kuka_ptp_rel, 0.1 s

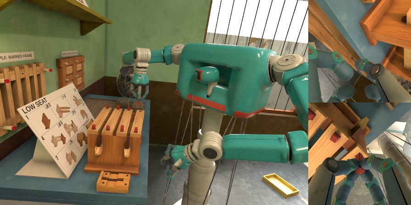R joints 52 62 -47 132 -96 100 114, 333 -245 240, -1 1 -100, -78 62 1, 5, tips 0 -9 122, 10 0 122, 0 10 122, -9 0 122. L joints 47 46 -75 100 -106 27 26, 432 70 79, 20 -71 -68, 81 -27 52, 6, tips 0 0 123, 19 0 91, 0 -19 91, -19 0 91. Torso joints 592. Base. Camera 866 456 505, -64 -70 -31, -76 65 10

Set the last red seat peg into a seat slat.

R: PTP_REL {A1 0.04, A2 -1.09, A3 -0.82, A4 -0.50, A5 -0.97, A6 -0.08, A7 0.38}
R: GRIP(0.0)
L: PTP_REL {A1 0.00, A2 0.02, A3 -0.01, A4 -0.04, A5 0.13, A6 -0.04, A7 -0.12}
L: GRIP(5.7)
